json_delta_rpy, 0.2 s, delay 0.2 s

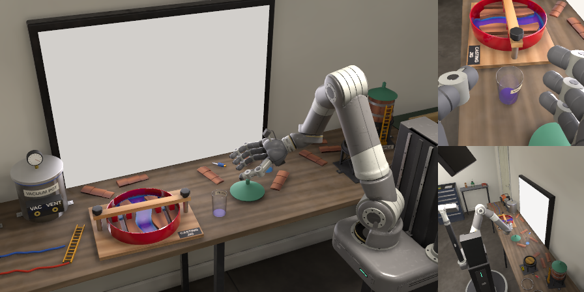R 303 -456 200, 88 -21 -43, -23 -97 0, 75, tips 0 -50 176, 30 48 179, 0 48 178, -30 48 178. Base. Camera 1022 939 1226, -35 -78 -51, -91 41 1

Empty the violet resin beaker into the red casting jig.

{"arm": {"position": {"x": 0.0, "y": 0.2, "z": 0.5}, "grip": 0.50}}
